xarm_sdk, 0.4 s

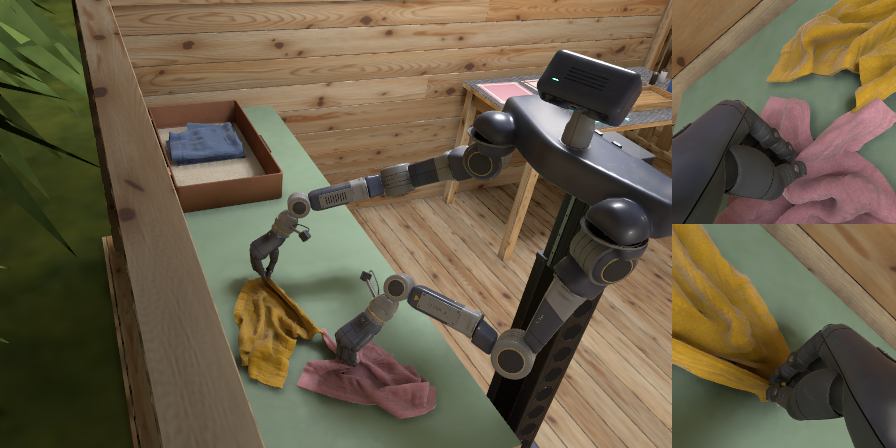R 608 -426 33, -2 4 -100, 99 12 -1, 0, tips 20 41 125, 23 54 127, 4 44 124, -13 47 122, -27 49 109. L 501 -52 43, 1 -3 -100, -99 -14 -1, 0, tips 25 -39 124, 22 -54 127, 4 -47 124, -13 -47 121, -28 -49 109. Base. Camera 991 843 1165, -35 -74 -58, -93 37 9
right.set_servo_cartesian([607.6, -426.2, 32.7, -179.4, -2.5, 96.7])
right.set_gripper_position(0)
right.move_thumb(19.6, 40.8, 124.8)
right.move_index(22.7, 53.6, 126.7)
right.move_middle(4.3, 43.9, 124.1)
right.move_ring(-12.8, 46.9, 122.1)
right.move_little(-27.2, 48.8, 109.5)
left.set_servo_cartesian([500.6, -51.6, 43.2, -179.5, -1.6, -81.7])
left.set_gripper_position(0)
left.move_thumb(24.7, -38.8, 124.1)
left.move_index(21.9, -54.4, 126.8)
left.move_middle(3.5, -47.4, 124.1)
left.move_ring(-12.9, -46.8, 121.2)
left.move_little(-27.9, -48.8, 108.7)
base.move(0.0, 0.0, 0.0)

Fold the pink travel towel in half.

right.set_servo_cartesian([607.9, -431.1, 33.8, -179.5, -2.0, 96.4])
right.move_thumb(22.3, 86.4, 95.2)
right.move_index(17.6, 23.2, 110.6)
right.move_middle(5.6, 34.0, 117.5)
right.move_ring(-12.7, 47.6, 122.0)
right.move_little(-27.0, 49.6, 109.4)
left.set_servo_cartesian([500.2, -45.7, 42.6, -179.6, -1.2, -81.5])
left.move_thumb(22.3, -82.5, 97.2)
left.move_index(17.3, -22.8, 110.4)
left.move_middle(5.5, -36.9, 117.4)
left.move_ring(-12.8, -47.5, 121.6)
left.move_little(-27.8, -49.2, 109.2)
base.move(0.0, 0.1, 0.0)
